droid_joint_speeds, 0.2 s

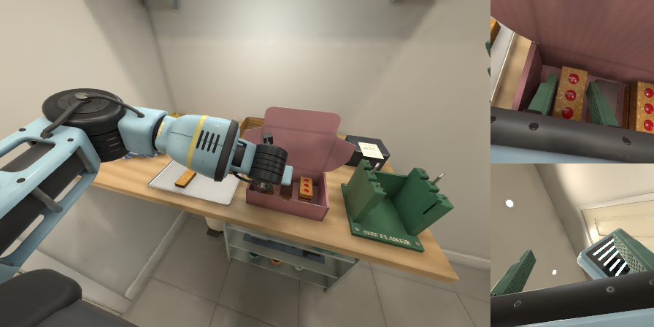R joints 91 49 -31 105 8 42 18, 483 -193 436, -7 76 65, -14 64 -76, 110. L joints 134 20 -108 103 -126 72 94, 613 56 36, 65 0 -76, 2 -100 1, 43. Torso joints 311. Base. Head 17 39. Camera 225 25 402, 74 22 -63, 29 -96 0

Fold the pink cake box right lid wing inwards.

[0.63, 0.03, -0.50, -0.26, -0.88, 0.73, -0.89, 0.00, 0.00, 0.00, 0.00, 0.00, 0.00, 0.00, 0.00, 0.61, 0.000, 0.000, 0.000, 0.00, 0.00, 0.00]
